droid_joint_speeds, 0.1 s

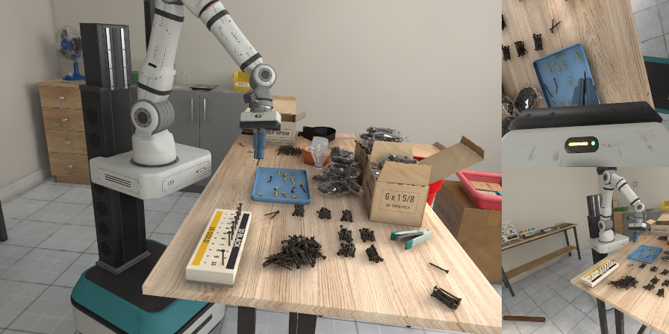R joints -13 9 129 -37 41 -61, 472 3 99, 20 -36 -91, -97 -23 -12, 2. Torso joints 339. Base. Camera 969 -876 412, -48 81 -33, 85 52 4

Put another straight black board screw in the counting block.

[0.76, 0.11, -0.28, 0.82, -0.21, -1.14, 1.00, 0.000, 0.000, 0.000, 0.00]
